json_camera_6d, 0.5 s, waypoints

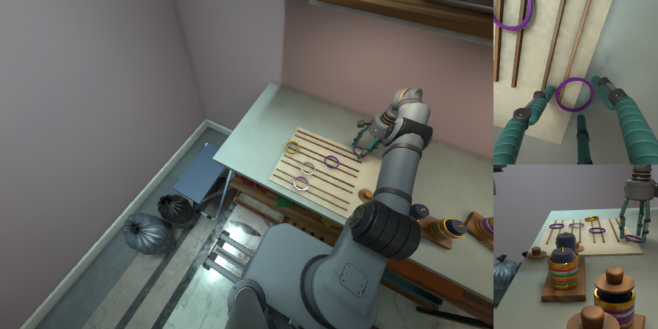R 563 -70 914, -3 54 84, -51 -73 45, 76. Base. Camera 789, 0 -49 -87
{"arm": {"position": [0.563, -0.070, 0.914], "rotation": [-0.858, 0.418, -0.297, -0.512, -0.730, 0.453], "gripper": 0.076}, "base": [0.000, 0.000, 0.000]}

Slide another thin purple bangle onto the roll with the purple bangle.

{"arm": {"position": [0.563, -0.067, 0.920], "rotation": [-0.858, 0.421, -0.294, -0.513, -0.729, 0.454], "gripper": 0.076}, "base": [0.000, 0.000, 0.000]}
